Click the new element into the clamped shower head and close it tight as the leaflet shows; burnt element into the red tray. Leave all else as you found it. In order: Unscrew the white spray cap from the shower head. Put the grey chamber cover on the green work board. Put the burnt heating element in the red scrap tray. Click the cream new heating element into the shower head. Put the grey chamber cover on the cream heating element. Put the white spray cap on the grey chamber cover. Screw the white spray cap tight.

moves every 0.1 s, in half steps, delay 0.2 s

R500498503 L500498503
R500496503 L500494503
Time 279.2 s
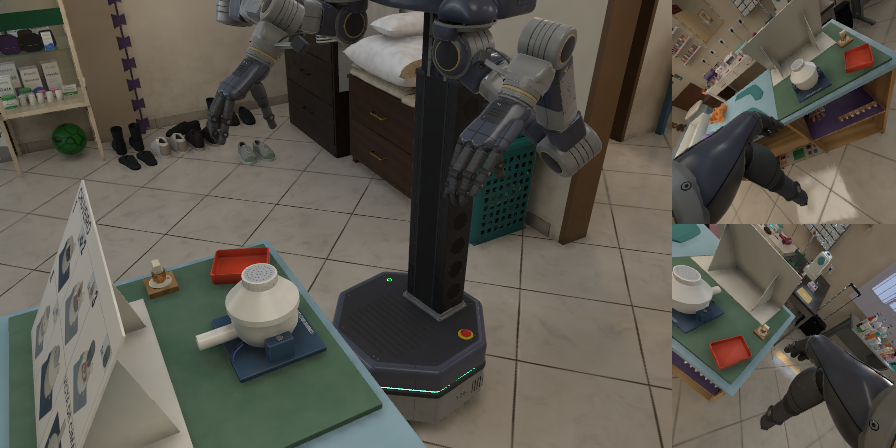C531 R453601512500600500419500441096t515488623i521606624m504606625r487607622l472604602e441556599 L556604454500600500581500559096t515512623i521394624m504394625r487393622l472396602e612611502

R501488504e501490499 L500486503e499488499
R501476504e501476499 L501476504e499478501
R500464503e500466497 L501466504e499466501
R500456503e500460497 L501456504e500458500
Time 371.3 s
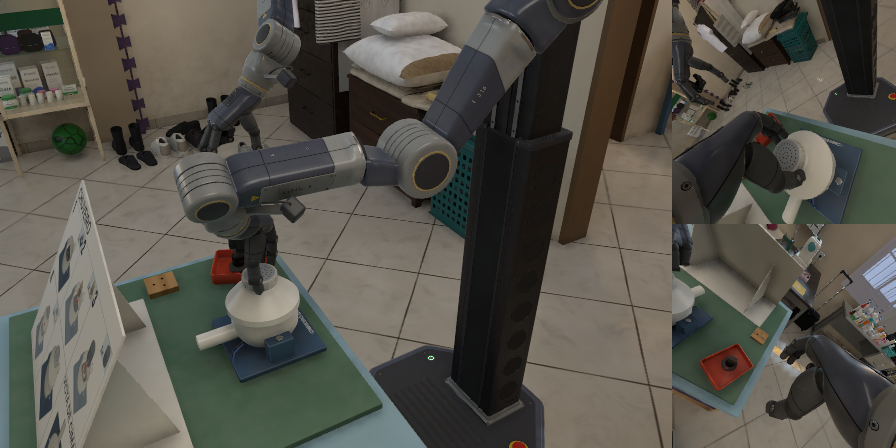C531 R448612500499600500412499452068t515505624i524589626m507588626r490540566l478539559e462524582 L467628428499600500482500402059t522491625i522415626m505418625r491458557l478459552e528582432

L510450490500458500500i501499500l500501503
L517452480500444500500t497500500m501501500r499500502l500500502
L529464463501434498500t498499500r499500502l500500502
L536480449501428498500l501501502
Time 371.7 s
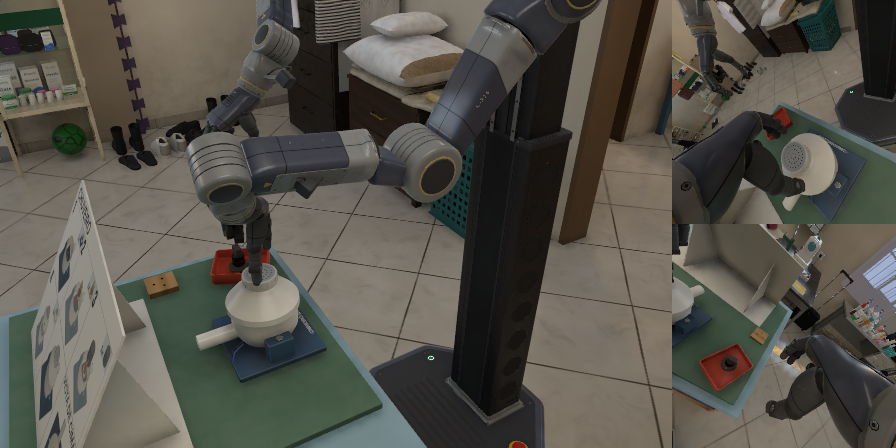C531 R448612500499600500412499452068t515505624i524588626m507588626r490540566l478539559e462524582 L468618426499600500513500401076t516499625i524409626m506408625r490459563l478461556e532586434

L540492442500426500500r500500502l501500502
L541494440500426500500r500500502
L540492442500426500500l500500501
L540492442498426499500l500500501e538518522
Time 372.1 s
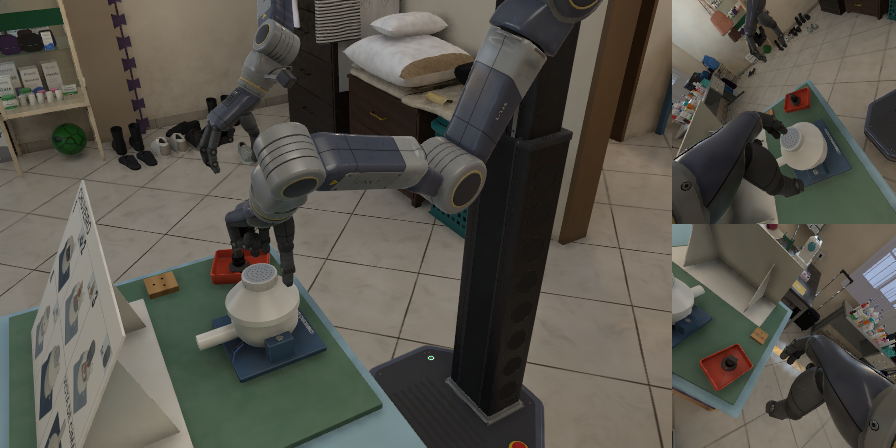C531 R448612500499600500412499453068t515505624i524588626m507588626r490540566l478539559e462524582 L476615414500600500564500423075t515498625i524409626m506408626r490459565l479461558e542593437

L540492442498426499500e533516522
L538492445500430500500r500501500
L532494456500444500500
L523496469500460500500
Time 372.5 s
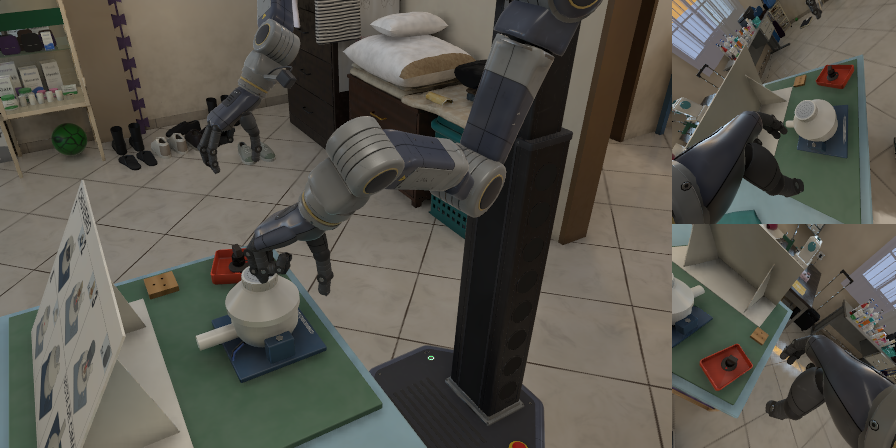C531 R448612500499600500412499453068t515505624i524588626m507588626r490540566l478539559e462524582 L485613401500600500595500469074t515498625i524409626m506408626r490459566l479461559e551597442

L514498482500478500500
hold
hold
hold
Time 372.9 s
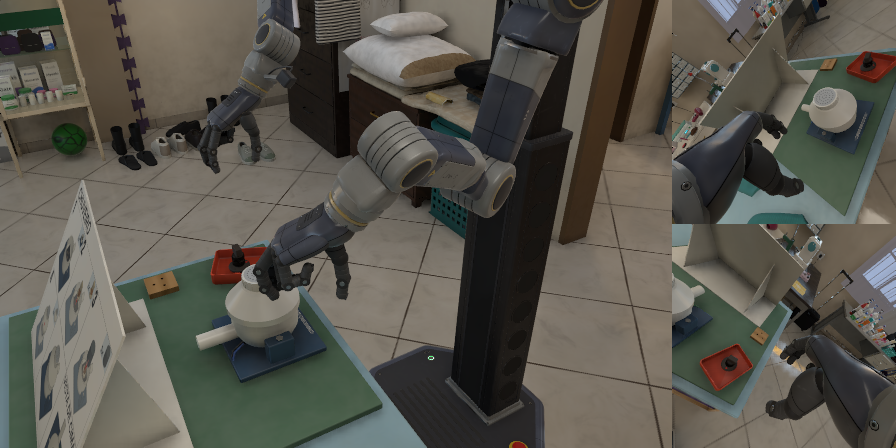C531 R448612500499600500412499452068t515505624i524588626m507588626r490540566l478539559e462524582 L488613397500600500599500489074t515498625i524409626m506408626r490460566l479461559e554598443

hold
hold
hold
hold
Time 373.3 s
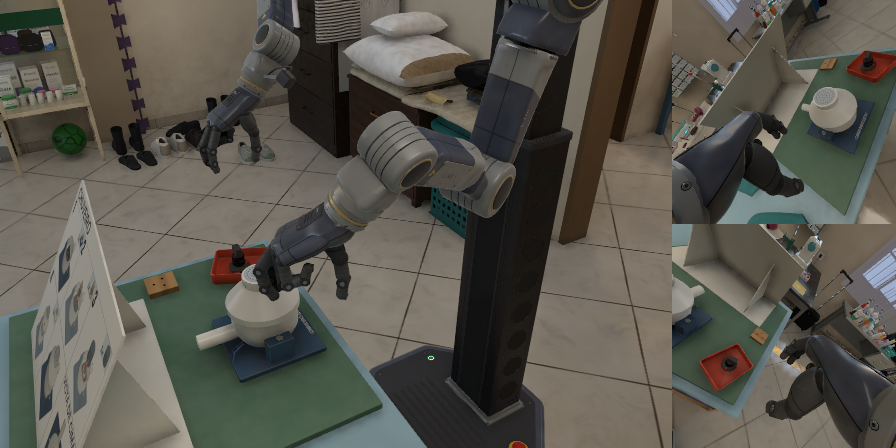C531 R448612500499600500412499453068t515505624i524588626m507588626r490540566l478539559e462524582 L488613397500600500599500488074t515498625i524409626m506408626r490460566l479461559e554598443

hold
hold
hold
hold
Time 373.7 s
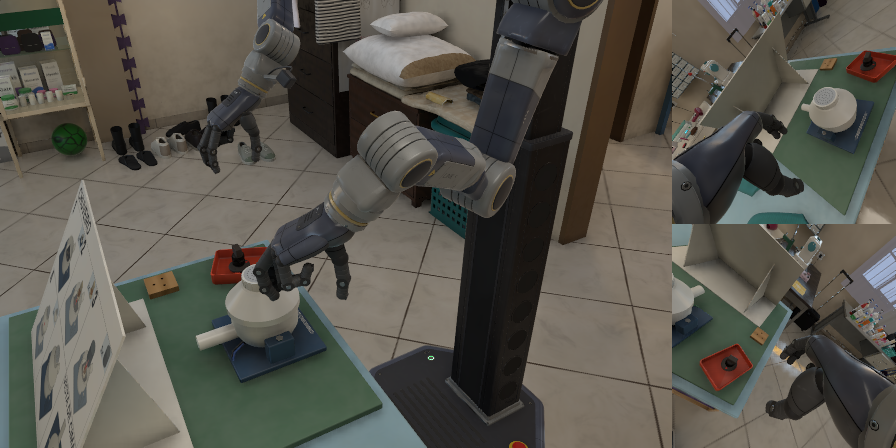C531 R448612500499600500412499452068t515505624i524589626m507588626r490540566l478539559e462524582 L488613397500600500599500488074t515498625i524409626m506408626r490460566l479461559e554598443

done
